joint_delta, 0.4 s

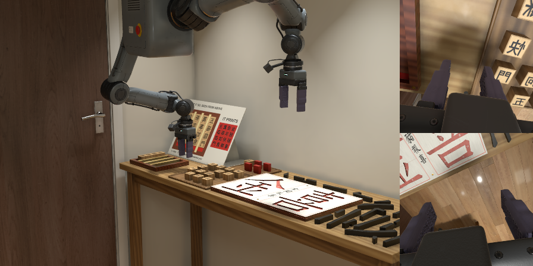R joints -32 107 16 130 -68 0 137, 325 -399 382, 0 0 -100, 0 -100 0, 94. L joints -27 5 17 106 -54 -75 54, 231 317 82, -1 0 -100, 26 -97 0, 44. Torso joints 718. Base. Camera -797 -2146 692, 40 90 -19, 91 -41 -2

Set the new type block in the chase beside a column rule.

R501499500500500500499500 L555528308484642457549500 B500500500
